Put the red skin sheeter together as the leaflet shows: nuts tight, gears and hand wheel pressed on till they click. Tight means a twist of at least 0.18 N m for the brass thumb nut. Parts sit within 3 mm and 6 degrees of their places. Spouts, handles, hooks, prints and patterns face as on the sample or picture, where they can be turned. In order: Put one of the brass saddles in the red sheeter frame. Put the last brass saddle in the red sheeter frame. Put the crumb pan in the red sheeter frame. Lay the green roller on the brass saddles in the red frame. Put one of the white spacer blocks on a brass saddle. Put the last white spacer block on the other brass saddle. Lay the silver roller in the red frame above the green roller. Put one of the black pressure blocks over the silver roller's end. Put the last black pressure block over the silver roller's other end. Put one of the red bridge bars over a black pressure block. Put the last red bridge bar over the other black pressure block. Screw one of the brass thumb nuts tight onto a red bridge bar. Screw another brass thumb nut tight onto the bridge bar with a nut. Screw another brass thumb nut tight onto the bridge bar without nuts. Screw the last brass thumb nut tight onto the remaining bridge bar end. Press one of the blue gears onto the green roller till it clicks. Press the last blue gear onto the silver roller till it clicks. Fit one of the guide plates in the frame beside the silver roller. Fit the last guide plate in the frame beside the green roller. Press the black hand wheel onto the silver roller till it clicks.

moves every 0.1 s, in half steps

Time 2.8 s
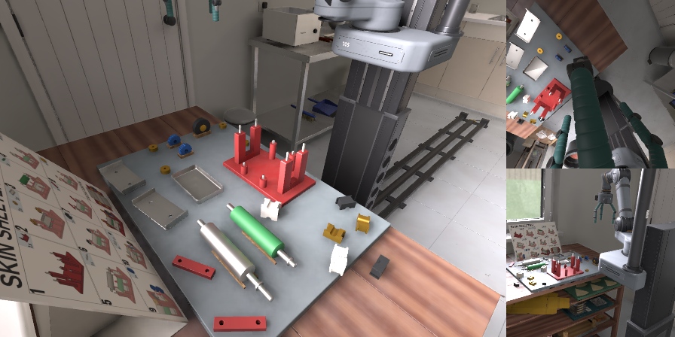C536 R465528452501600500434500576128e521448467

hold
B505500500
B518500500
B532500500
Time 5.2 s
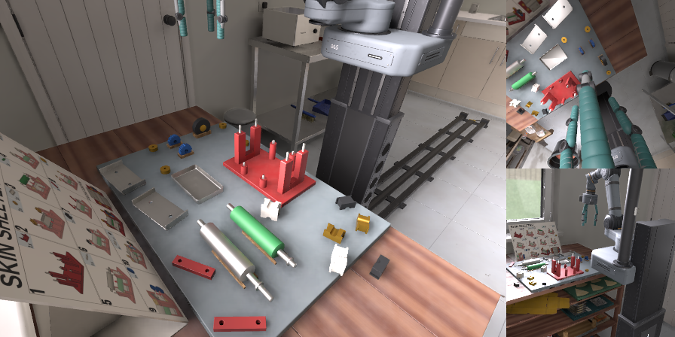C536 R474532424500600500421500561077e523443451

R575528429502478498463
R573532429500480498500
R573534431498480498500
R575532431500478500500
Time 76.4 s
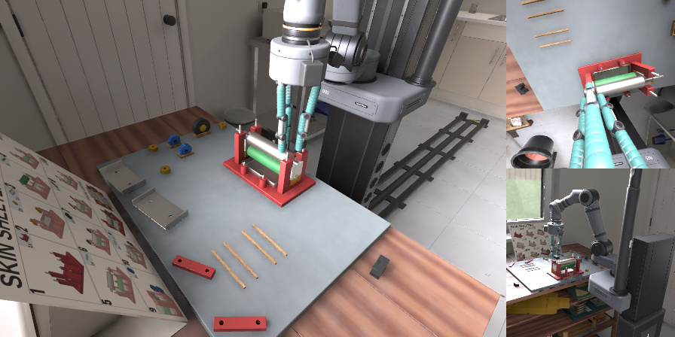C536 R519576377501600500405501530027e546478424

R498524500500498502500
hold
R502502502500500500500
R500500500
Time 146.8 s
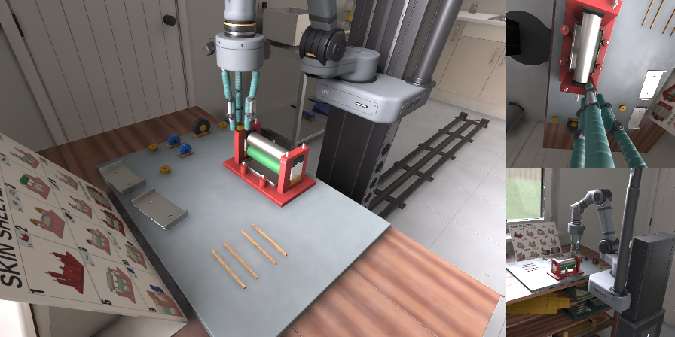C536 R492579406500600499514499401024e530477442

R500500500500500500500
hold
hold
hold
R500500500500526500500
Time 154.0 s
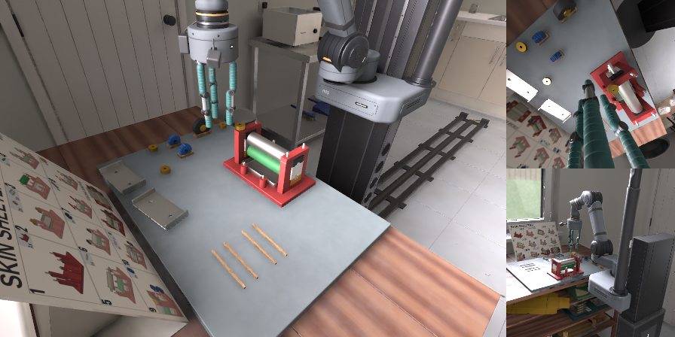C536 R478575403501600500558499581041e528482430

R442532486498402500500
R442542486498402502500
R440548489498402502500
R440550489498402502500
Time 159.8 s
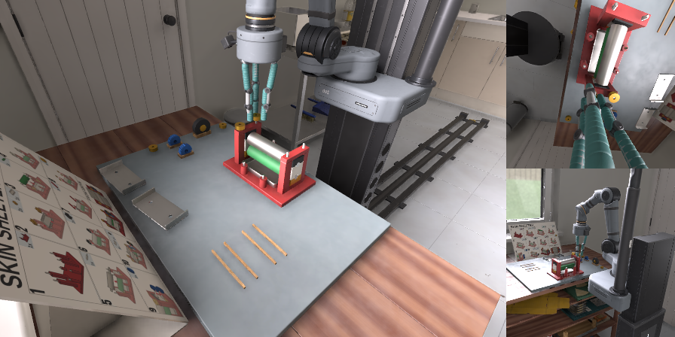C536 R503577415500600500516500401024e537474453

R500508500
R500506500
R500504500
hold
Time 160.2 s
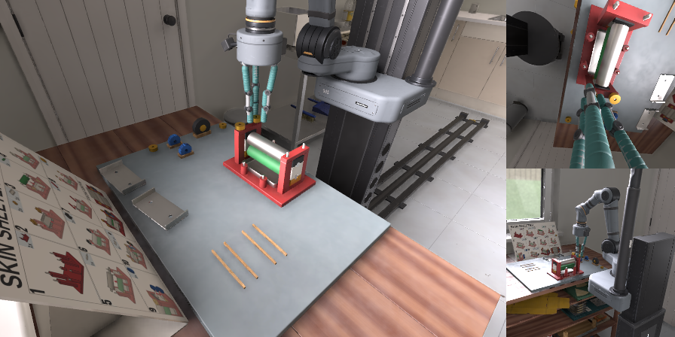C536 R503578415500600500516500401024e536474453

hold
R500504500500526500500
R500504500500556500500
R500504500500584500500
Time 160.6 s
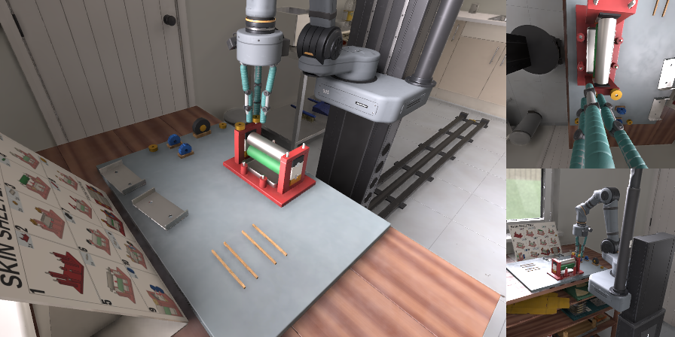C536 R503578415500600500488500401024e537474452

R500504500500602500500
R500504500500608500500
R500504500500610500500
R500504500500610500500
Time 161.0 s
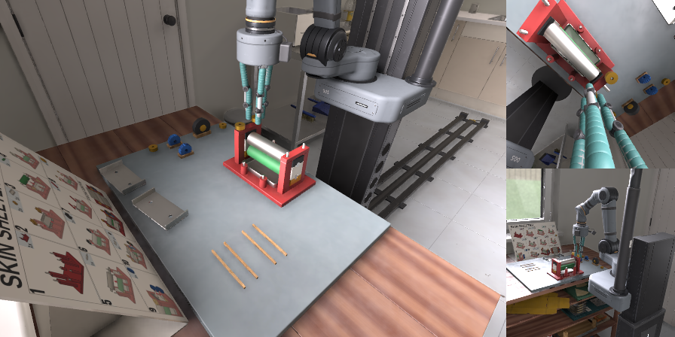C536 R503578415500600500420500440024e539474450

R500504500500610500500
R500504500500612500500
R500504500500612500500
R500504500500610500500
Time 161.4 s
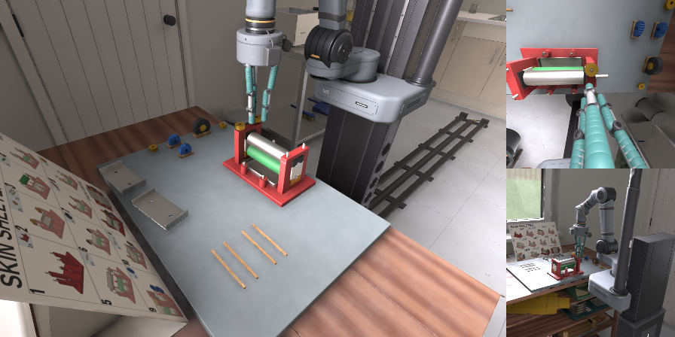C536 R503578415500600500402500518024e541474447

R500504500500610500500
R500504500500610500500
R500504500500610500500
R500504500500612500500
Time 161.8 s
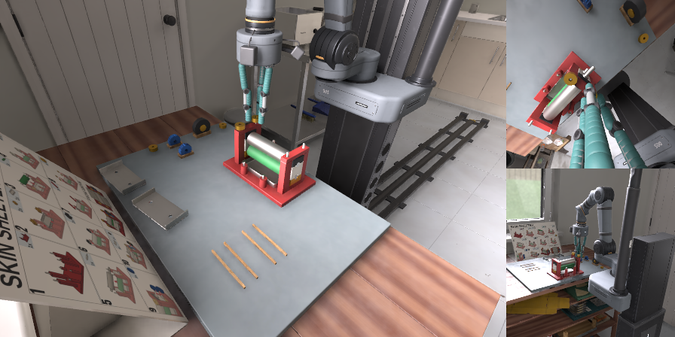C536 R503578415501600500446500584024e544474444

R500504500500612500500
R500504500500610500500
R500504500500610500500
R500504500500610500500
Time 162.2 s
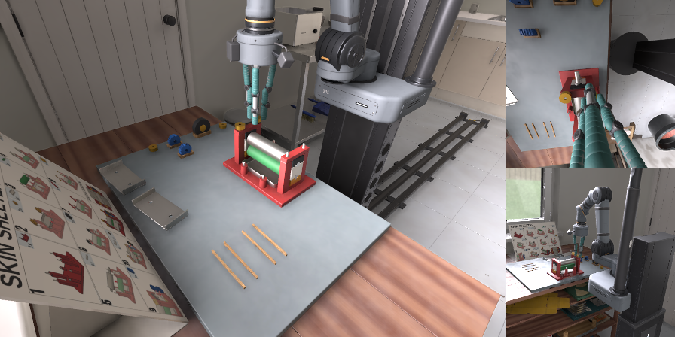C536 R503578415501600500526500597024e546474441

R500502500500610500500
R500502500500612500500
R500502500500610500500
R500502500500610500500
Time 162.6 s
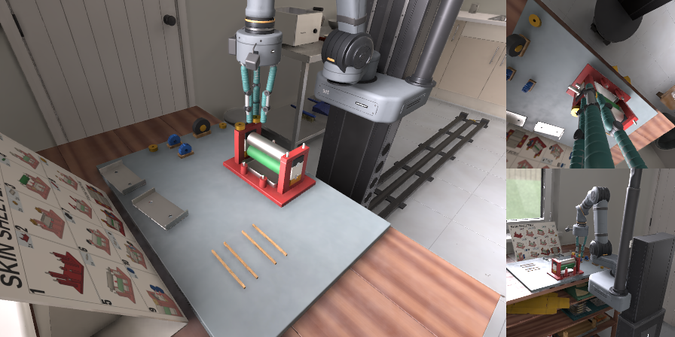C536 R503578415501600500588499547024e548474439

R500502500500610500500
R500502500500610500500
R500502500500610500500
R500502500500608500500
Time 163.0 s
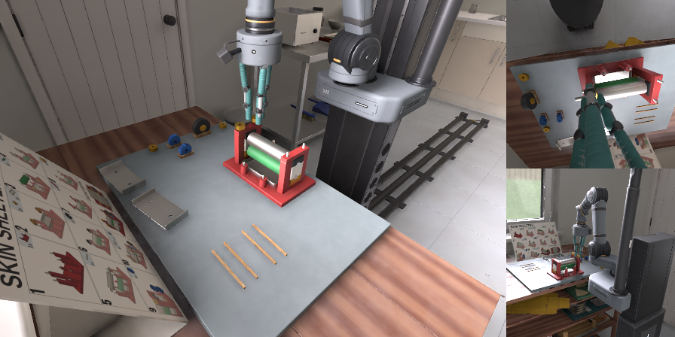C536 R503578415501600500594499466024e549475437

R500502500500606500500
R500502500500592500500
R498502500500572500510
R498502500500544500509
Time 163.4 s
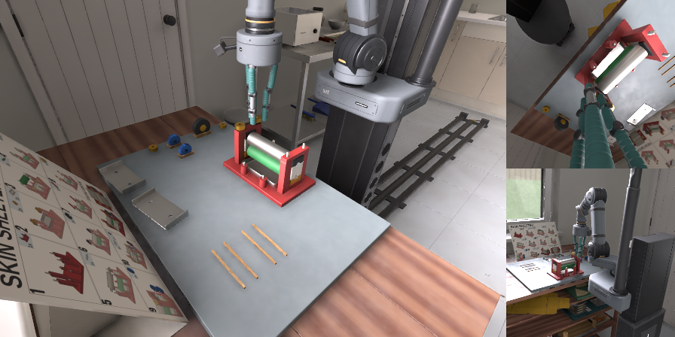C536 R503579415500600500557500418029e550476435

R500502500500520502500
R502500500500508500500
hold
R498500500
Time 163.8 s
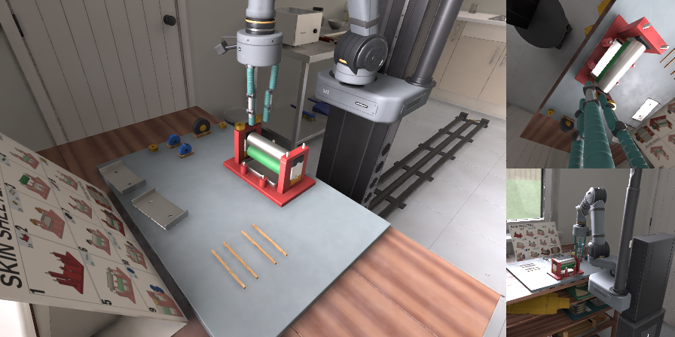C536 R503579415500600500552500414034e550476435

hold
R500500500
hold
hold
R500500500500472500500
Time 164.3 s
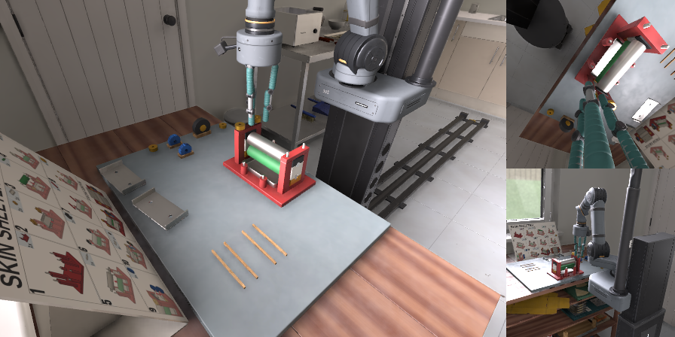C536 R503579415500600500554500416034e550476435

R500500500500442500500
R500500500500416500500
R500500500500400500500
R500500500500392500500
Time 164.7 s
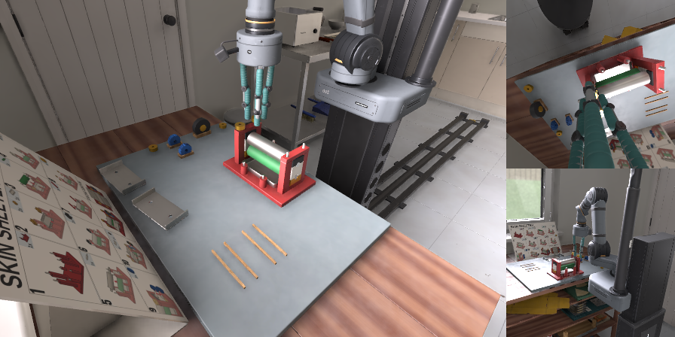C536 R503579415500600500594500467033e550475436

R500500500500392500500
R500500500500392500500
R500500500500390500500
R500500500500390500500
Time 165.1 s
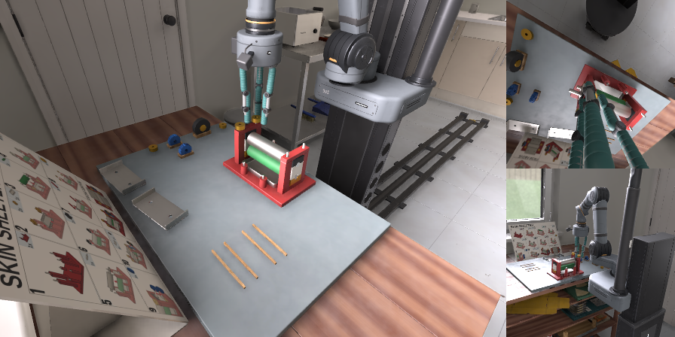C536 R503579415500600501588500547033e548475438

R500500500500392498500
R500500500500392498500
R500502500500390498500
R500500500500390500500
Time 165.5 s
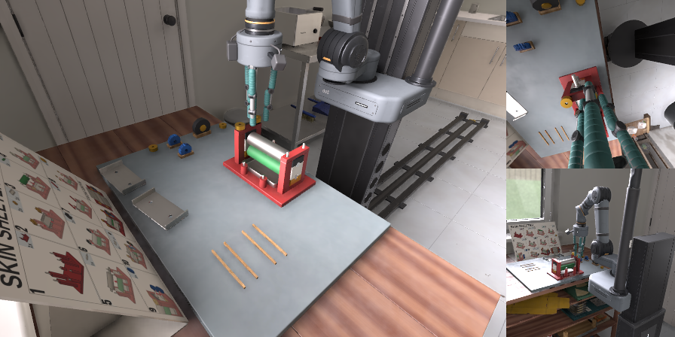C536 R503579415501600501525499597033e546474440

R500500500500392500500
R500500500500392498500
R500500500500390498500
R500500500500390498500
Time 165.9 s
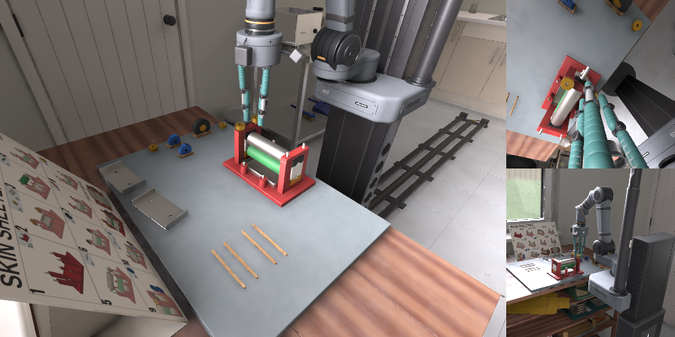C536 R503579415500600501446499584034e544474443

R500500500500392500500
R500500500500392500500
R500500500500390498500
R500500500500390498500e491500509
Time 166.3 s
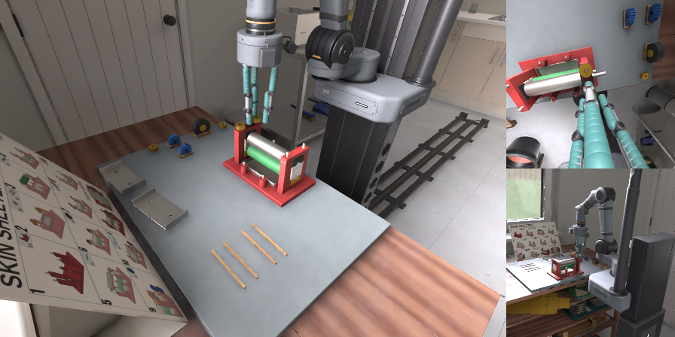C536 R503579415500600501401500517033e542474446

R500500500500392498500
R500500500500392500500
R500500500500392500500
R500500500500392498500
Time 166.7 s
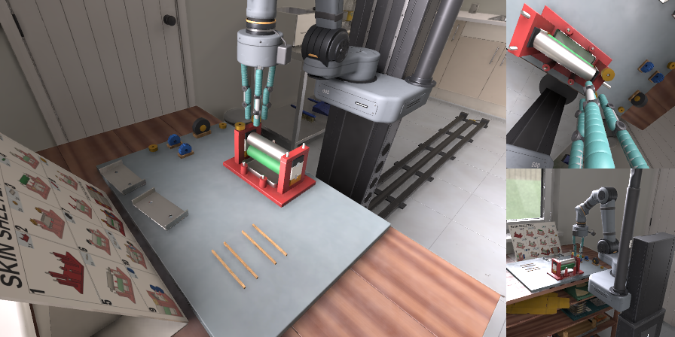C536 R503579415500600501420501440033e540474449

R500500500500390498500
R500500500500390500500
R500500500500394500500
R500500500500410500500
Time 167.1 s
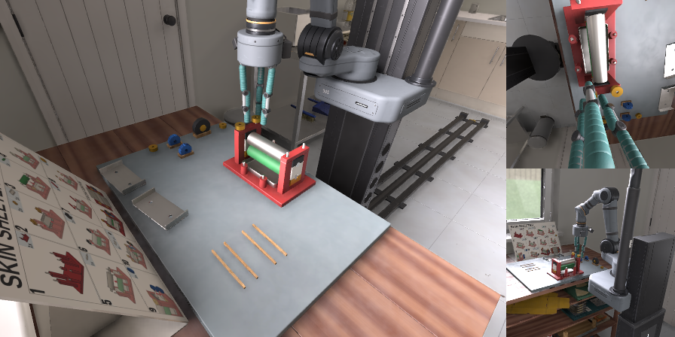C536 R503579415500600501488501401033e537474451

R500500500500430498480
R500500500500456498500
R500500500498478500500
hold
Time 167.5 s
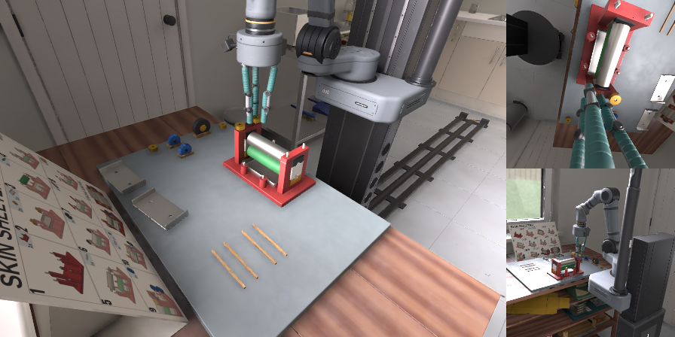C536 R503579415500600500517500401025e536474453

hold
hold
hold
hold
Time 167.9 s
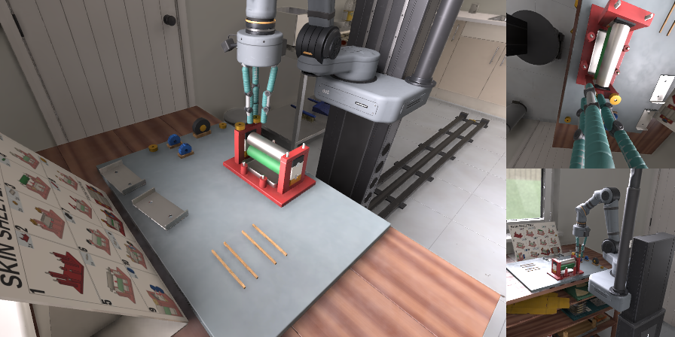C536 R503579415500600500516500401025e536474453

R500500500500528500500
R500500500500558500500
R500500500500582500500
R500500500500600500500
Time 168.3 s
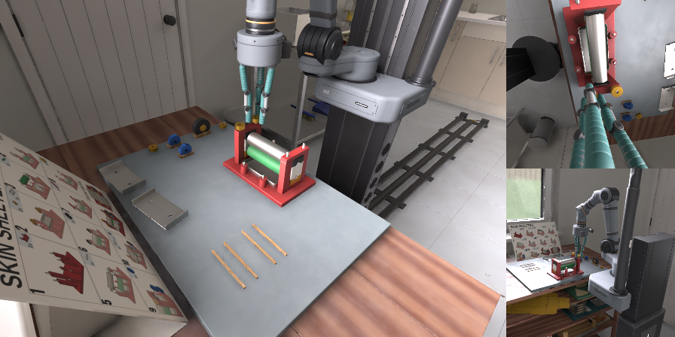C536 R503579415500600500469500405025e537474452

R500500500500608500500
R500500500500608500500
R500500500500608500500
R500500500500610500500e514500480
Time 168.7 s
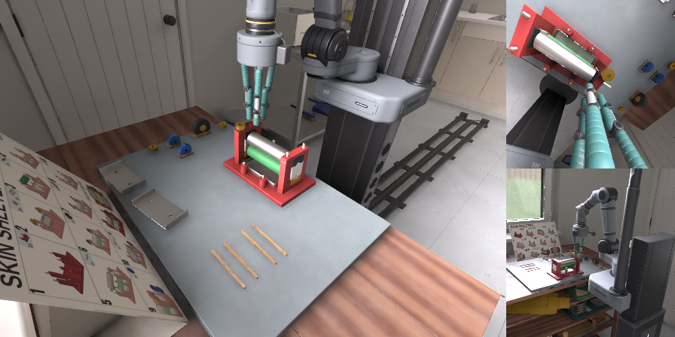C536 R503579415500600501409500458024e539474449

R500500500500610500500
R500500500500608500500
R500500500500608500500
R500500500500610500500
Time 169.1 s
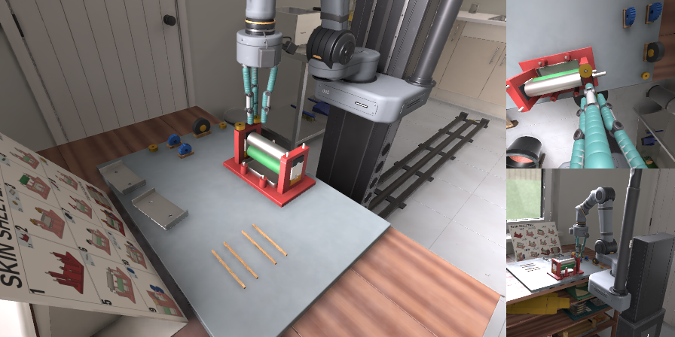C536 R503579415501600501407500538024e542474446

R500500500500610500500
R500500500500610500500
R500500500500608500500
R500500500500608500500
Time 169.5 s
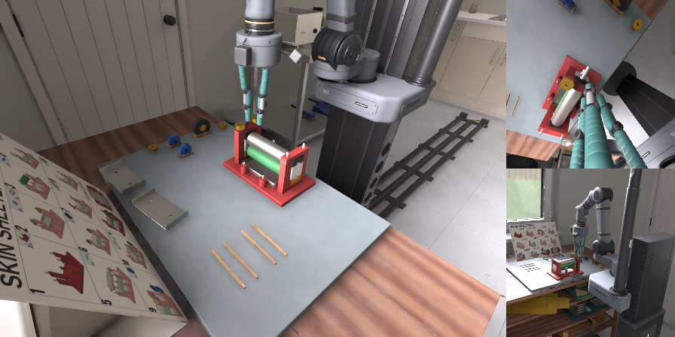C536 R503579415501600501465500594024e544474443

R500498500500608500500
R500498500500610500500
R500498500500610502500
R500498500500608502500
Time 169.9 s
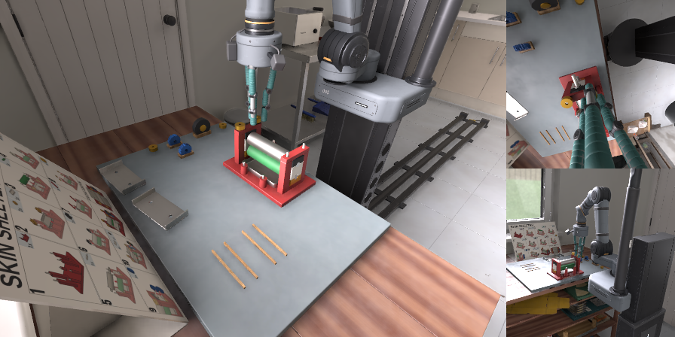C536 R503579415501600500545499589024e546474440

R500498500500608500500
R500498500500610500500
R500498500500610502500
R500498500500608502500
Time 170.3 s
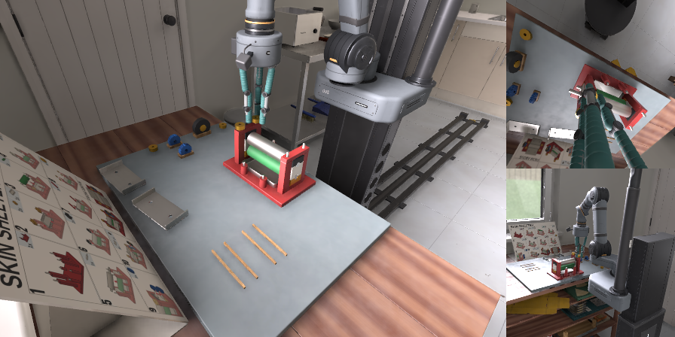C536 R503579415501600500596499527024e548475438

R500498500500608500500
R500498500500610500500
R500498500500610500500
R500498500500606500500
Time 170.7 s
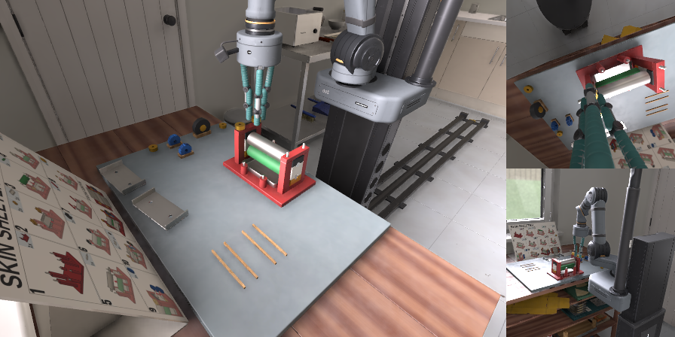C536 R503579415500600500585500448024e550475436

R500498500500590500500
R500498500500570500510
R500498500500544500508
R500498500502522500500
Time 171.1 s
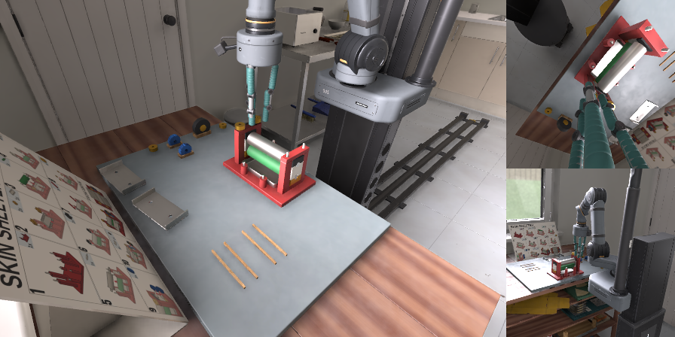C536 R503579415500600500554500416033e551476435

R500500502502508500500
R500502500500502500500
hold
hold
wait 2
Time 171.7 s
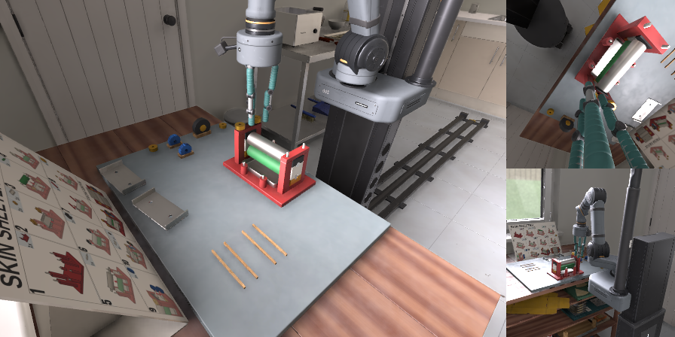C536 R503579415500600500552500415033e551476434

R500498500500472500500
R500498500500442500500
R500500500500416500500
R500502500500400500500
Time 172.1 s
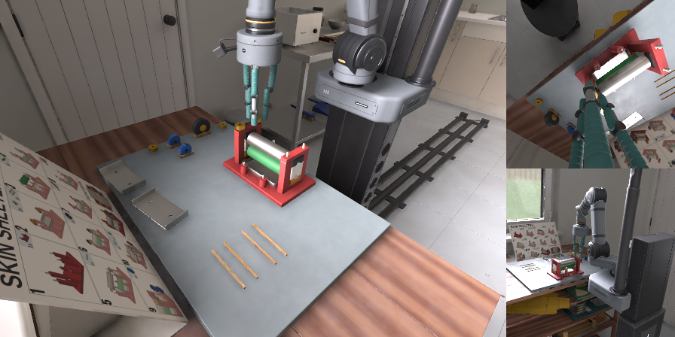C536 R503579415500600500580500441033e550475435

R500500500500392500500
R500500500500390498500
R500500500500392498500
R500500500500392500500
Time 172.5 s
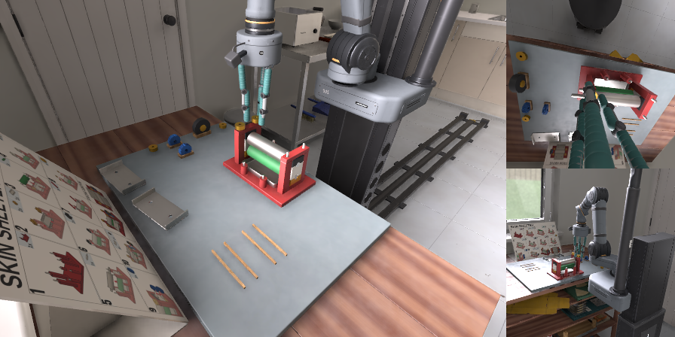C536 R503579415501600500598499518033e549475437

R500500500500390500500
R500500500500390500500
R500500500500392498500
R500500500500392498500
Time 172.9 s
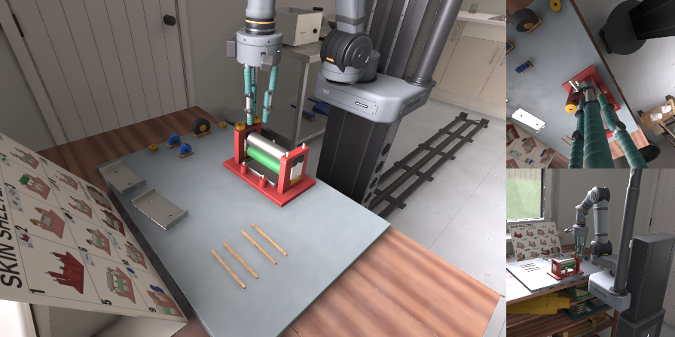C536 R503579415500600501554499584033e547474439

R500500500500390498500
R500500500500390500500
R500500500500392500500
R500500500500392498500
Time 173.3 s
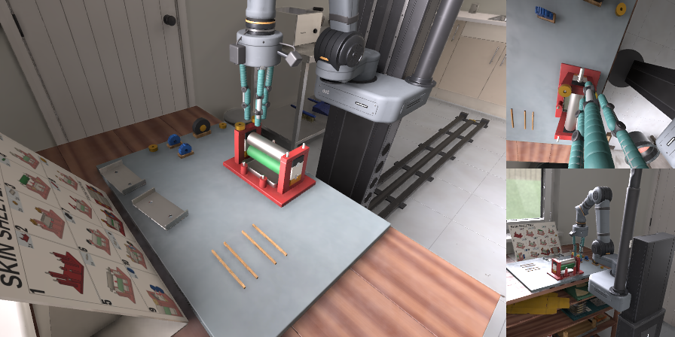C536 R503579415500600501474499597033e545474442

R500500500500392498500
R500500500500392498500
R500500500500390500500
R500500500500390500500
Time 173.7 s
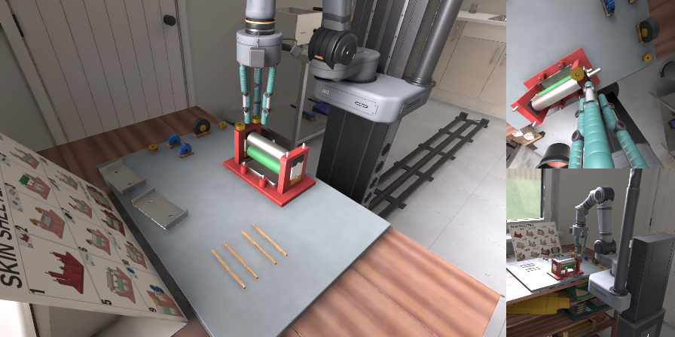C536 R503579415500600501412499547033e543474445

R500500500500392498500
R500500500500392498500
R500500500500390498500
R500500500500390500500
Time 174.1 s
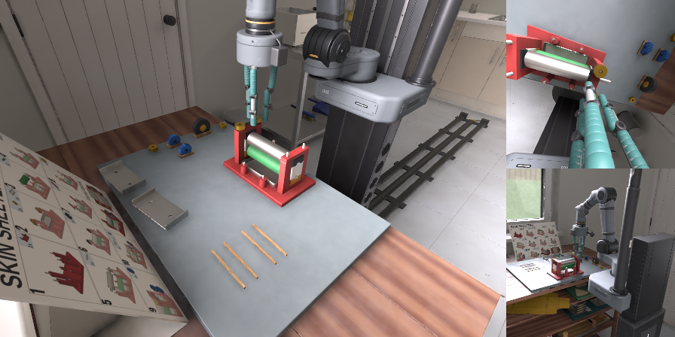C536 R503579415500600501406501467033e540474448

R500500500500392500500
R500500500500392498500
R500500500500390498500
R500500500500394500500
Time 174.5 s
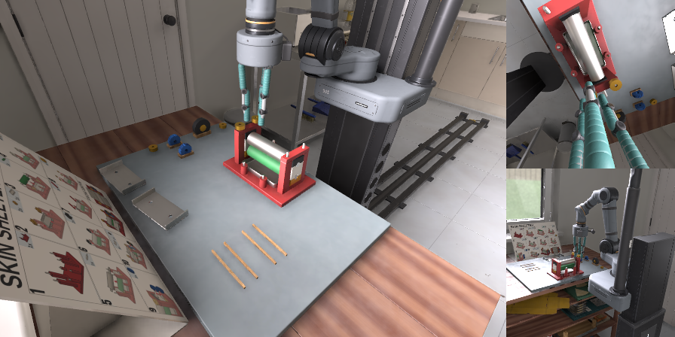C536 R503579415500600501461501408033e538474451

R500500500500410500500
R500500500500430500480
R500500500500456500500
R500500500500478500500
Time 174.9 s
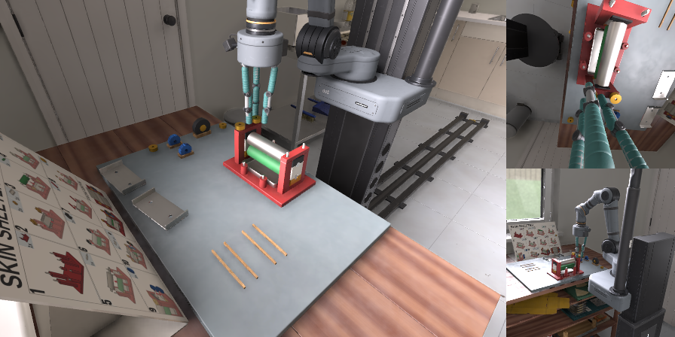C536 R503579415500600501513501401027e536474453

hold
hold
hold
hold
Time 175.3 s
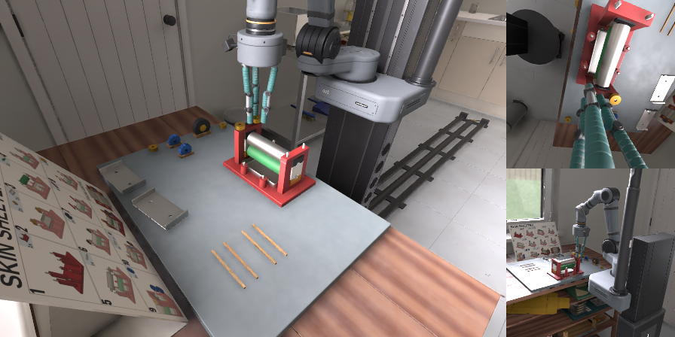C536 R503579415500600501516501401025e536474453

R500500500498528500500
R500500500498558500500e509500491
R500500500500582500500
R500500500500600500500
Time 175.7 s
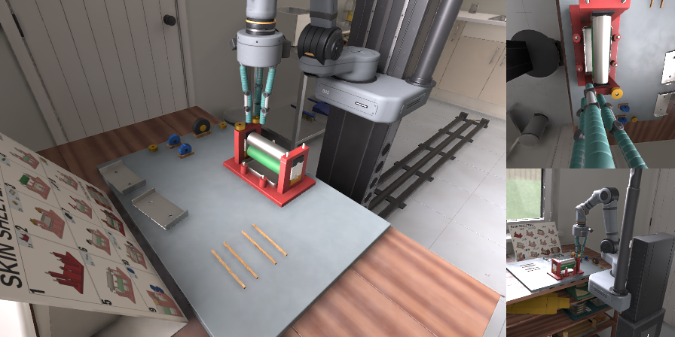C536 R503579415500600501479501402024e538474451

R500500500500608500500
R500500500500608500500
R500500500500608500500
R500500500500610500500
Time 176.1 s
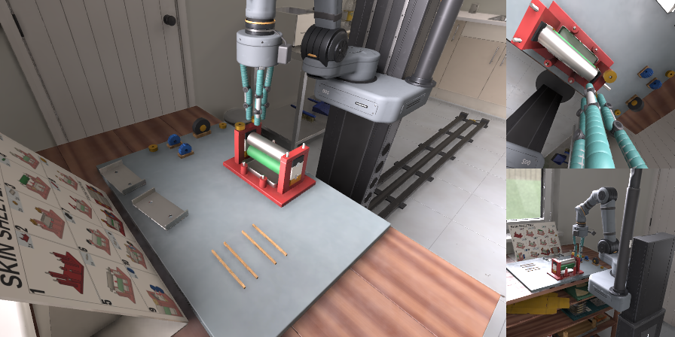C536 R503579415500600501414501449024e540474449

R500500500500610502500
R500500500500608502500
R500500500500608502500
R500500500500610502500
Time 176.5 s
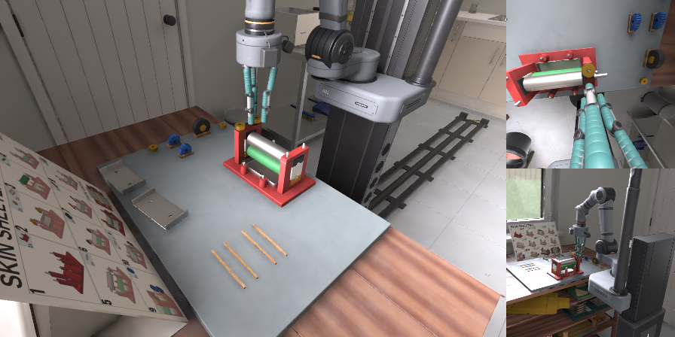C536 R503579415501600501404501528024e542474446

R500500500500610502500
R500500500500608502500
R500500500500608502500
R500500500500610502500
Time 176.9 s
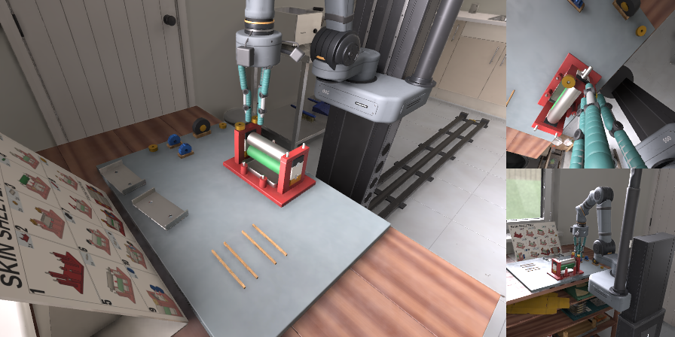C536 R503579415501600500456500590024e544474443

R500498500502610502500
R500498500502608502500
R500498500500608502500
R500498500500610502500
